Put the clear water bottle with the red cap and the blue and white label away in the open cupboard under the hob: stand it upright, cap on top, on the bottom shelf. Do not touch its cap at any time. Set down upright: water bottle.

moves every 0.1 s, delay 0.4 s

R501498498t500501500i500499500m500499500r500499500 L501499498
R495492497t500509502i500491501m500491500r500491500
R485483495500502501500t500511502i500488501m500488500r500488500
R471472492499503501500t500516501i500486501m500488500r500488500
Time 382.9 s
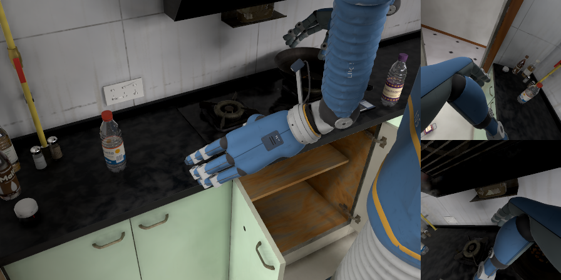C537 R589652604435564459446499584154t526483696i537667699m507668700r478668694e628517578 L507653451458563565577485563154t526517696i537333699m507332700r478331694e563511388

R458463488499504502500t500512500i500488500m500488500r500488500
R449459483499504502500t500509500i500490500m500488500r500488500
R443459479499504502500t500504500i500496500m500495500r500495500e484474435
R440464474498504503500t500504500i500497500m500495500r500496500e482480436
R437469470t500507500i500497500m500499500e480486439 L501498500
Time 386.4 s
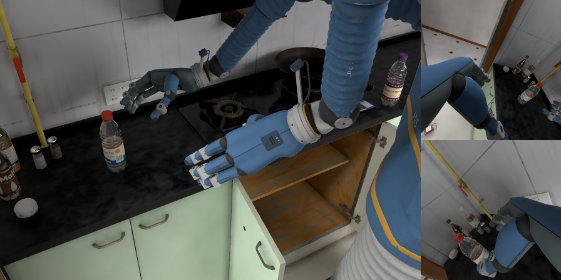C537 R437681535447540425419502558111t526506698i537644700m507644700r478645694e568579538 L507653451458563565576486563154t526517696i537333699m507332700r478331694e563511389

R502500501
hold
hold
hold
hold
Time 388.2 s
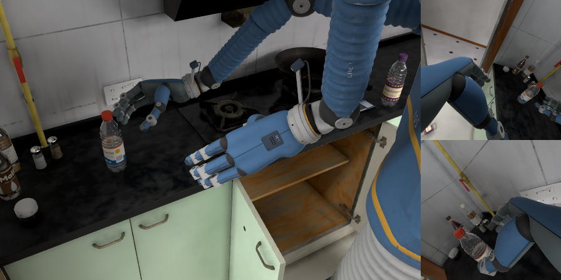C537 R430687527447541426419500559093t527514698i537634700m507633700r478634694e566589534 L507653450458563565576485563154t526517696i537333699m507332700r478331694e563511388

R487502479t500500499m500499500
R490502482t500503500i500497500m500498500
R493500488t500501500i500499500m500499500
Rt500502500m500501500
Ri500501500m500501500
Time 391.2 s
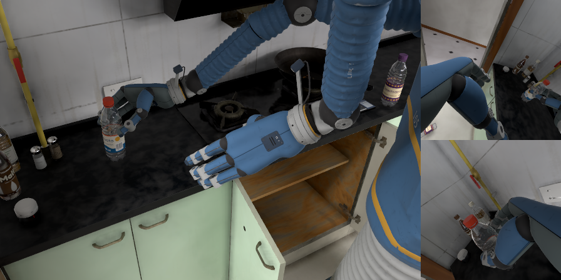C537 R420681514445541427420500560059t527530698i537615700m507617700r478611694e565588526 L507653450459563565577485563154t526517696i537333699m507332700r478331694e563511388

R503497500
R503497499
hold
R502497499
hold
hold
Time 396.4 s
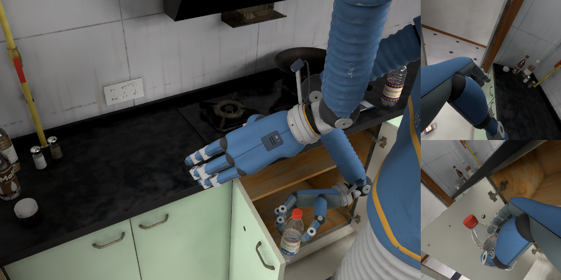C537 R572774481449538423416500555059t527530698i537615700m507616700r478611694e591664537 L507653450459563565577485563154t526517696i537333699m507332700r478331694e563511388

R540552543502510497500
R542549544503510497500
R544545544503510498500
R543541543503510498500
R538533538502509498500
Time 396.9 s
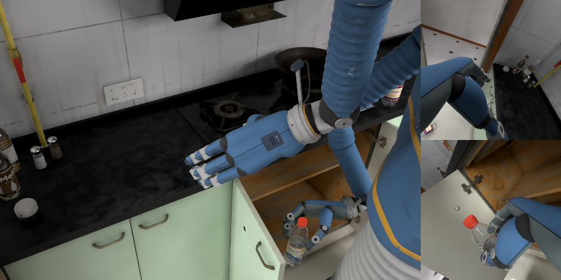C537 R585801496440538429424500564059t527530698i537615700m507616700r478611694e618688539 L507653451459563565577485563154t526517696i537333699m507332700r478331694e563511388

R530524530502507498500
R519514520502505498500t499508499
hold
hold
hold
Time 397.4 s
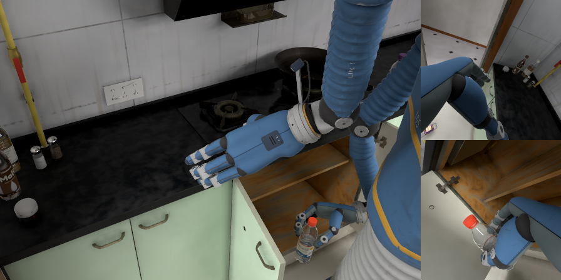C537 R598816511434538435430500571059t527530698i537615700m507616700r478611694e638698540 L507653451459563565577485563154t526517696i537333699m507332700r478331694e563511388

hold
R500499500
L501499499
R501503500e499503499 L501502499
R501509500e499509499 L501509499e498511501
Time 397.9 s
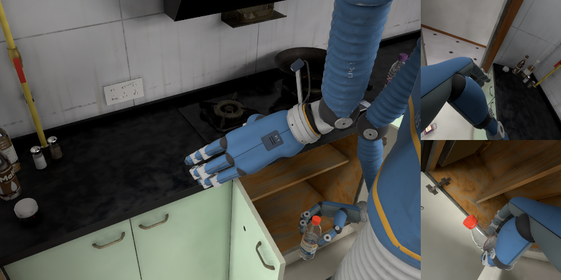C537 R603820516432540439433500574059t526530698i537614700m507616700r478611694e644700540 L507653451458563565577485563154t526517696i537333699m507332700r478331694e563511388

R501517500e499518499 L501517499e498520501
R500525499e501525499 L501525499e496528501
R500532500e505531497 L501532499e493535503
R500534499e506532497 L501534499e493536503
R500532500500501500500e503531498 L501533499e495535502
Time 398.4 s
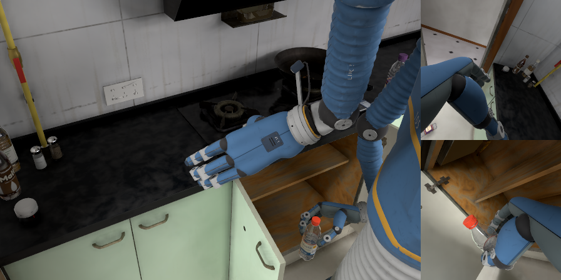C537 R603822516432540439433500574059t526530698i537614700m507616700r478611694e644701540 L507654451459563565577485563154t526517696i537333699m507332700r478331694e563512388

R501531499e501530499 L501531499e496534501
R501529500e498529500 L501529499e498532500
R501529499e498529500 L501528498e499531500
R500528500e497528501 L501527499e500530500
R500528500e497529501 L501528499e499530500
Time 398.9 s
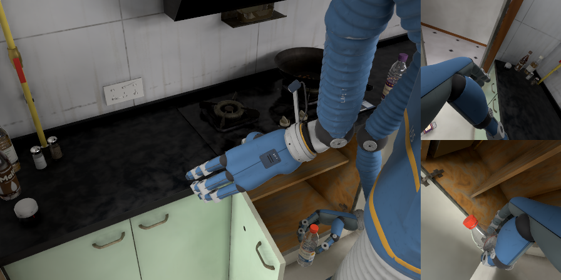C537 R603834516432540439433500574059t526530698i537614700m507616700r478611694e646712539 L507667451459563565577485563154t526517696i537333699m507332700r478331694e561524389

R500528500e498529501 L501529499e499531501
R500528500e497529501 L501528499e499531500
R500527500e496528502 L501527499e500530500
R500523500e491526504 L501523499e504526498
R501516500e490520505 L501516499e505519497
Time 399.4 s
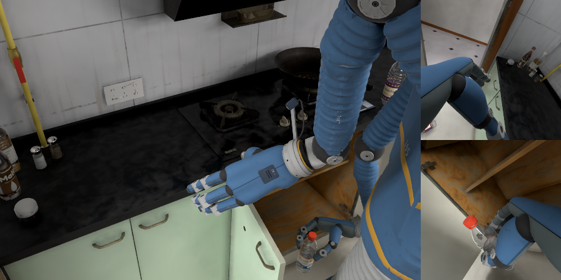C537 R603846516431540439434500575059t526530698i537614700m507616700r478611694e646723538 L507678451458563565577485563154t526517696i537333699m507332700r478331694e561535389

Le503512498
R500503500
R499500500500499500500
R500500499
hold
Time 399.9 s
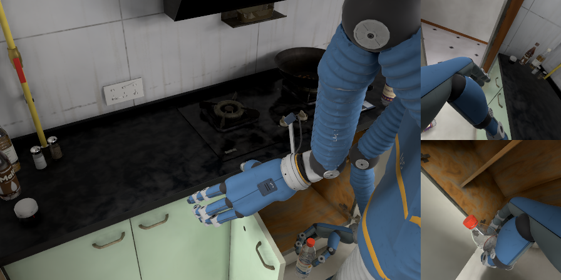C537 R603855516431540440434500575059t526530698i537614700m507616700r478611694e644735540 L507688451458563565576485563154t526517696i537333699m507332700r478331694e563546388

hold
hold
R511500502500505500500
R522500505500511500500
R535501510500517500500
R541501515500522500500
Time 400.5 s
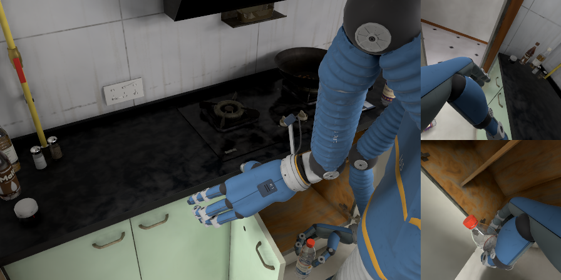C537 R603856516432540439433500575059t526530698i537614700m507616700r478611694e644735540 L507688451458563565577485563154t526517696i537333699m507332700r478331694e563547388

R543501520500525500500
R541501525500526500500
R536500530500526500500
R531500535500526500500
R525500540500526500500
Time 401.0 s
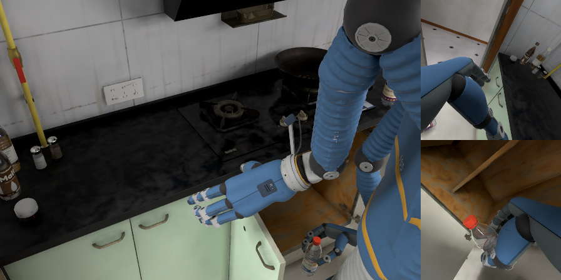C537 R612856520422541452447500585059t526530698i537614700m507616700r478611694e649737538 L507688451459563565577485563154t526517696i537333699m507332700r478331694e563547388

R520500545501527500500
R515500551501527500500
R509500556500527500500
R503500562500526500500
R497500566500526500500
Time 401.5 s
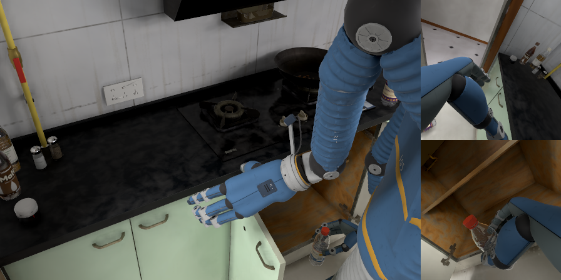C537 R624857535411541481480500598059t526530698i537614700m507616700r478611694e659740536 L507688451459563565577485563154t526517696i537333699m507332700r478331694e563547388

R492499569500525500500
R488499570500524500500t501508499i500496500r500499500
R486500568500523500500
R485501566500521500500
R486503557500518500500
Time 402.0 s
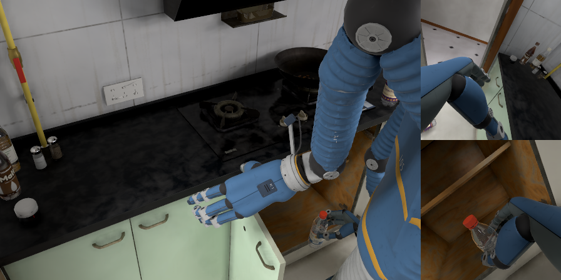C537 R626857559410541514515500599059t526530698i537614700m507616700r478611694e660739540 L507688451458563565577485563154t526517696i537333699m507332700r478331694e562547388

R488504548500515499500
R491508536500512499500
R494511525500509499500
R496513515
R498512508
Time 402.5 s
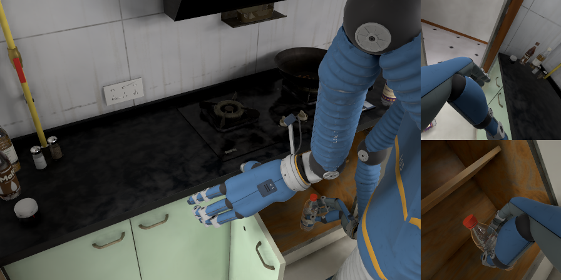C537 R621858586417540538542500591059t527530698i537615700m507616700r478610694e655736548 L507688451459563565577485563154t526517696i537333699m507332700r478331694e563547388

R499510503
R500508500
R500505499
hold
R500500499
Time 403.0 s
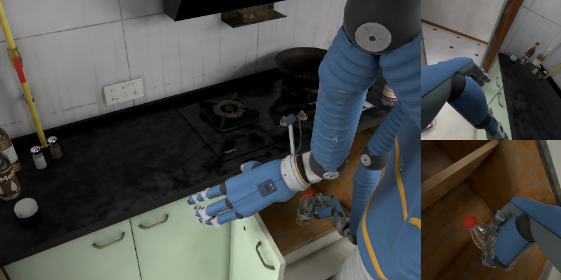C537 R619863595421540546550500587059t527530698i537615700m507616700r478610694e657738543 L507688451459563565577485563154t526517696i537333699m507332700r478331694e563547388

hold
hold
Rt499504499i500498499m500498499
Rt499500500i500499500m499500500
Rt500498500i500502500m500502500r500502500
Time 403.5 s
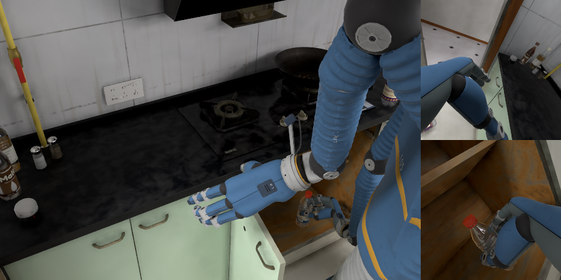C537 R619865595421540546550500586059t527530698i537615700m507616700r478610694e659739538 L507688451458563565577485563154t526517696i537333699m507332700r478331694e563547388

Rt500497500i500503500m500503500r500503500
Rt500497500i500504500m500504500r500505500
Rt500493500i500510500m500508500r500512500
Rt500489500i500514500m500513500r500516500
Rt499492500r500516500
hold
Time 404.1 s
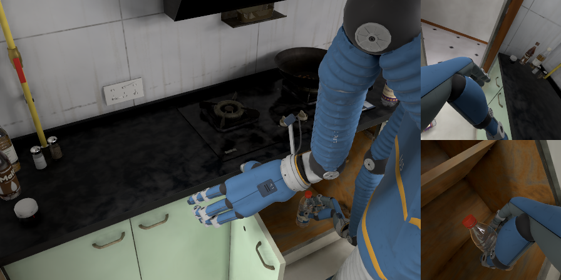C537 R619865595421541546550500586065t527527698i537617700m507618699r478612694e659739538 L507688451458563565577485563154t526517696i537333699m507332700r478331694e563547388

hold
hold
hold
R505497496t500493500i500508500m500507500r500508500
R513495490t500485500i500516500m500516500r500516500
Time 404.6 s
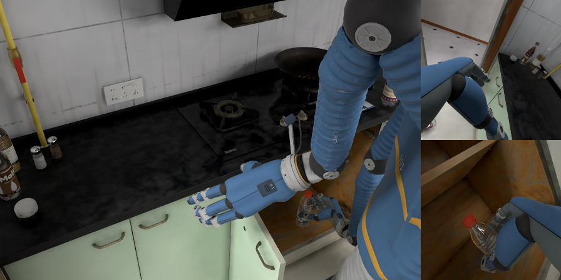C537 R619865595421541546550500586089t526517698i537632700m507632700r478632694e659739538 L507688451458563565577485563154t526517696i537333699m507332700r478331694e563547388

R524491481499499500500
R534487471499497500500
R539483462500495500500
R540481456500492501500
R537479452501489501500
R532479451501488502500
R527481455501488502500
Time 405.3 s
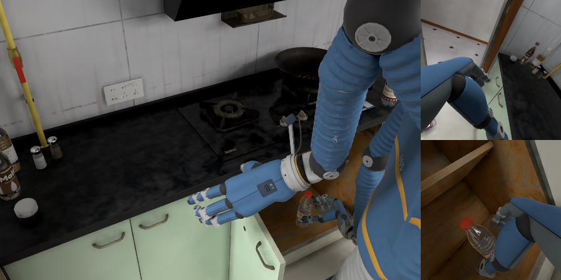C537 R625864590421542545550500587118t526503698i537647700m507647700r478648694e658738543 L507688451458563565577485563154t526517696i537333699m507332700r478331694e563547388

R520484461501489502500
R514488472501492502500
R508492483
hold
hold
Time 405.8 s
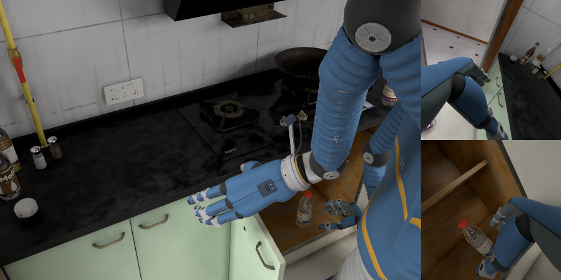C537 R639857573417543535539500592120t526502698i537647700m507648700r478648694e660737546 L507688451458563565577485563154t526517696i537333699m507332700r478331694e562547388

R500498499500499501500
hold
hold
hold
hold
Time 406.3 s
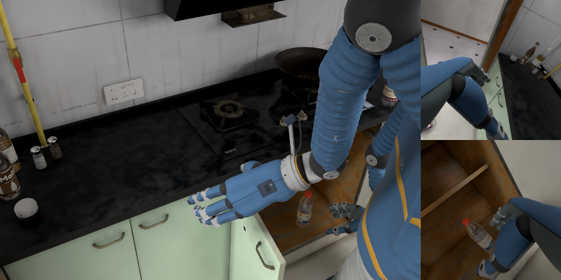C537 R642854565414542530533500595120t526502698i537647700m507648700r478648694e662738545 L507688451458563565577485563154t526517696i537333699m507332700r478331694e562547388

hold
hold
hold
hold
hold
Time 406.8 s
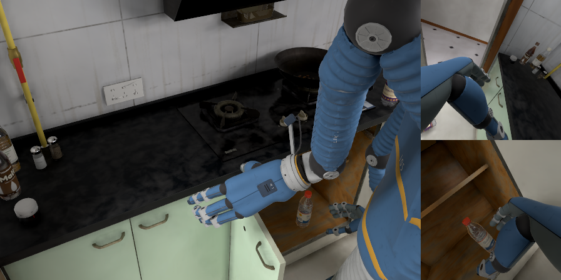C537 R642854565414541529532501595120t526502698i537647700m507648700r478648694e662738545 L507688451458563565577485563154t526517696i537333699m507332700r478331694e562547388

hold
hold
hold
hold
hold
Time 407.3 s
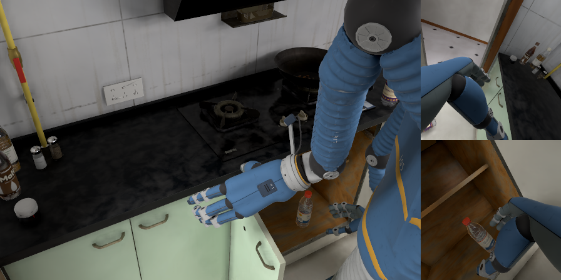C537 R642854565414541529532501595120t526502698i537647700m507648700r478648694e662738545 L507688451458563565577485563154t526517696i537333699m507332700r478331694e562547388

done
